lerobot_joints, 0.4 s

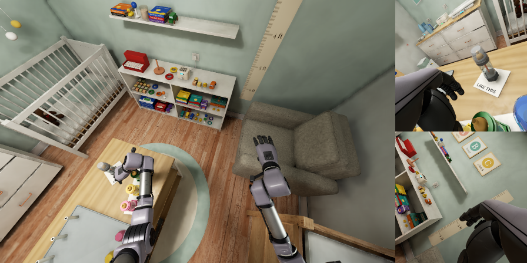R joints -25 12 128 -25 -43 16, 408 -369 1163, 42 -38 -82, 89 2 45, 96, tips 15 -12 123, 26 105 124, 5 106 125, -16 106 122, -40 102 103. L joints 15 -2 70 -39 -89 99, 469 365 983, 1 1 -100, 11 -99 -1, 73, tips 15 -3 124, 25 -91 125, 5 -91 125, -15 -91 122, -37 -88 109. Torso joints 784. Base. Camera 224 -12 1800, 48 -9 -87, -19 -98 0
{"right_j1.pos": -25.0, "right_j2.pos": 11.9, "right_j3.pos": 128.0, "right_j4.pos": -25.2, "right_j5.pos": -43.4, "right_j6.pos": 16.5, "right_grip.pos": 100, "right_thumb_x.pos": 15.0, "right_thumb_y.pos": -12.1, "right_thumb_z.pos": 123.1, "right_index_x.pos": 25.9, "right_index_y.pos": 105.4, "right_index_z.pos": 124.4, "right_middle_x.pos": 5.0, "right_middle_y.pos": 106.3, "right_middle_z.pos": 125.3, "right_ring_x.pos": -16.1, "right_ring_y.pos": 106.2, "right_ring_z.pos": 121.7, "right_little_x.pos": -39.7, "right_little_y.pos": 102.0, "right_little_z.pos": 103.2, "left_j1.pos": 14.6, "left_j2.pos": -1.8, "left_j3.pos": 69.6, "left_j4.pos": -38.8, "left_j5.pos": -89.2, "left_j6.pos": 99.1, "left_grip.pos": 76, "left_thumb_x.pos": 14.9, "left_thumb_y.pos": -3.0, "left_thumb_z.pos": 124.2, "left_index_x.pos": 24.5, "left_index_y.pos": -90.7, "left_index_z.pos": 124.9, "left_middle_x.pos": 5.0, "left_middle_y.pos": -90.6, "left_middle_z.pos": 125.0, "left_ring_x.pos": -14.7, "left_ring_y.pos": -90.7, "left_ring_z.pos": 122.0, "left_little_x.pos": -36.7, "left_little_y.pos": -88.3, "left_little_z.pos": 109.3, "t1.pos": 784.2, "forward.pos": 0.0, "left.pos": 0.0, "turn_left.pos": 0.0}

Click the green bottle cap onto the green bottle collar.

{"right_j1.pos": -25.0, "right_j2.pos": 11.9, "right_j3.pos": 128.0, "right_j4.pos": -25.2, "right_j5.pos": -43.3, "right_j6.pos": 16.5, "right_grip.pos": 100, "right_thumb_x.pos": 15.0, "right_thumb_y.pos": -12.0, "right_thumb_z.pos": 123.1, "right_index_x.pos": 25.9, "right_index_y.pos": 105.4, "right_index_z.pos": 124.4, "right_middle_x.pos": 5.0, "right_middle_y.pos": 106.3, "right_middle_z.pos": 125.3, "right_ring_x.pos": -16.1, "right_ring_y.pos": 106.2, "right_ring_z.pos": 121.8, "right_little_x.pos": -39.7, "right_little_y.pos": 102.0, "right_little_z.pos": 103.2, "left_j1.pos": 14.7, "left_j2.pos": -1.8, "left_j3.pos": 69.5, "left_j4.pos": -38.8, "left_j5.pos": -89.1, "left_j6.pos": 99.1, "left_grip.pos": 100, "left_thumb_x.pos": 14.8, "left_thumb_y.pos": 12.0, "left_thumb_z.pos": 123.4, "left_index_x.pos": 26.0, "left_index_y.pos": -106.1, "left_index_z.pos": 125.0, "left_middle_x.pos": 5.0, "left_middle_y.pos": -106.4, "left_middle_z.pos": 125.4, "left_ring_x.pos": -10.7, "left_ring_y.pos": -38.6, "left_ring_z.pos": 71.9, "left_little_x.pos": -26.3, "left_little_y.pos": -35.8, "left_little_z.pos": 75.0, "t1.pos": 784.2, "forward.pos": 0.1, "left.pos": -0.1, "turn_left.pos": 0.0}
